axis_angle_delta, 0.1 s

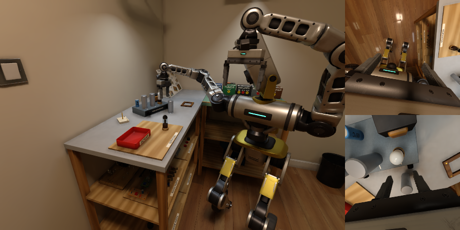R 86 -637 116, 0 0 -100, -100 -1 0, 54. L 276 -43 301, 0 0 -100, 0 -100 0, 110. Base. Camera 879 150 408, -69 -62 -37, -66 75 -1

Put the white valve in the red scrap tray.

right position: 0.1 -4.0 -0.3; rotation: -0.89 0.46 0.01 0.3
left position: 0.0 0.0 0.0
base: 0.0 0.0 0.0
